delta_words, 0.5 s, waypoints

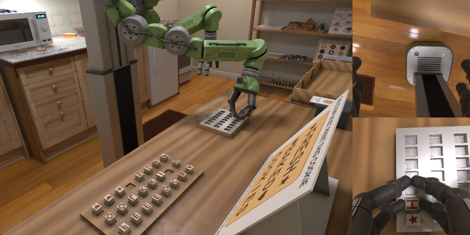R 237 440 873, -27 89 -37, -80 1 60, 0, tips 18 -7 146, 18 7 146, -18 17 146, -18 -15 146. L 158 359 1226, 0 100 0, -46 0 -89, 126, tips 18 74 147, 18 -74 147, -18 -74 147, -18 74 147. Base. Camera 486, -1 46 89, 100 2 0

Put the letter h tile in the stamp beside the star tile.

R open 24t500488501i500513501m500503500r500495500 L right 0 tipaway 0 B500500500
